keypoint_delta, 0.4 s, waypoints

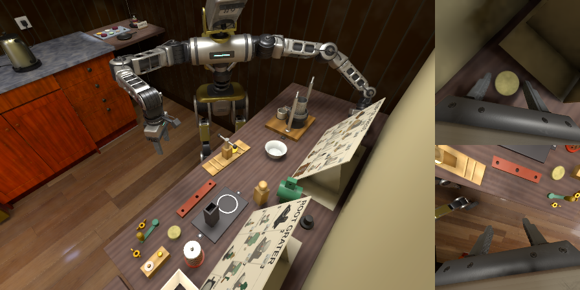R -230 600 589, 0 100 0, -17 0 -98, 63. L 713 819 861, -8 89 -46, -98 1 18, 68. Base. Camera 846, -3 72 70, 100 4 0

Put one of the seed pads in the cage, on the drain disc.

R500500500 L500500500523500496477500504 B500500500
